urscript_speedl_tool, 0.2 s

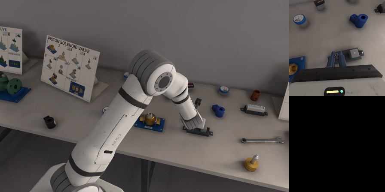R 245 791 688, 24 77 59, 93 -1 -36, 10. Base. Camera 849, 0 67 75, 100 -1 0

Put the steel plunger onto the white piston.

speedl(in_tool([0.060, -0.068, -0.098, -0.06, 0.10, 0.01]), a=5)
rq_move(254)
set_base([0.000, 0.000, 0.00])
